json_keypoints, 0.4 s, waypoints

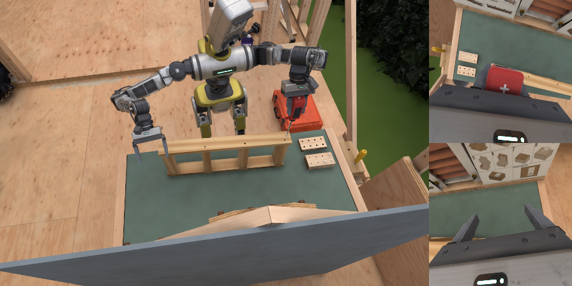R 483 -399 340, 72 0 -69, 0 -100 0, 100. L 508 174 480, 40 -4 -92, -11 -99 0, 42. Base. Camera 1069 -250 1317, -51 9 -85, 24 97 -4
{"right": {"points": [397.1, -399.4, 423.8, 483.2, -339.4, 340.4, 483.6, -459.2, 340.5]}, "left": {"points": [460.0, 178.7, 589.7, 504.1, 142.9, 479.6, 511.2, 204.2, 479.8]}, "base": [0.0, 0.0, 0.000]}

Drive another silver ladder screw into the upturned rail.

{"right": {"points": [397.2, -399.5, 423.7, 483.2, -339.2, 340.2, 483.8, -459.0, 340.3]}, "left": {"points": [456.9, 179.4, 565.8, 502.1, 154.1, 455.6, 506.7, 194.2, 455.7]}}
